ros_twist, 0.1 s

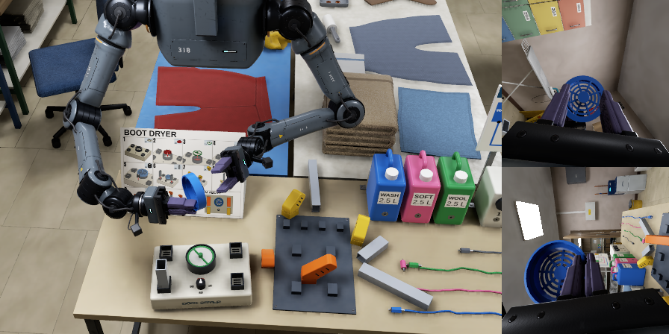R 516 -8 1219, 9 99 10, 14 9 -99, 8. L 448 63 1257, 91 -34 26, -35 -26 90, 48. Base. Camera 1560 210 2383, -72 -4 -69, -6 100 0

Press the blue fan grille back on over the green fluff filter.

right_twist: {linear: {x: 0.000, y: 0.000, z: 0.000}, angular: {x: 0.00, y: 0.00, z: 0.00}}
right_gripper: {position: 0.000}
left_twist: {linear: {x: 0.007, y: -0.023, z: -0.001}, angular: {x: 0.00, y: 0.00, z: 0.00}}
left_gripper: {position: 0.048}
cmd_vel: {linear: {x: 0.000, y: 0.000}, angular: {z: 0.00}}
